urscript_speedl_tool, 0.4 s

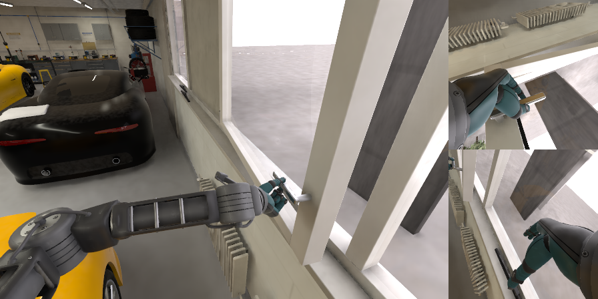R 440 197 -201, 0 100 0, 56 0 83, 96, tips 15 -12 123, 21 106 124, 4 106 125, -13 107 122. L 162 377 476, 72 -15 68, -10 -99 -11, 3, tips 16 -35 123, 16 -62 125, 7 -45 63, -10 -43 56. Base. Head 34 29. Camera 1918, 0 49 87, 100 0 0

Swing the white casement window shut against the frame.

speedl(in_tool([0.000, 0.000, 0.000, 0.00, 0.00, 0.00]), a=5) # right
rq_move(0) # right
set_thumb([0.000, 0.000, 0.000]) # right
set_index([0.000, 0.000, 0.000]) # right
set_middle([0.000, 0.000, 0.000]) # right
set_ring([0.000, 0.000, 0.000]) # right
speedl(in_tool([-0.088, -0.018, 0.145, 0.00, 0.17, 0.02]), a=5) # left
rq_move(255) # left
set_thumb([0.000, 0.000, 0.000]) # left
set_index([0.000, 0.000, 0.000]) # left
set_middle([0.000, 0.000, 0.000]) # left
set_ring([0.000, 0.000, 0.000]) # left
set_base([0.000, 0.000, 0.000])
set_head([0.00, 0.00])
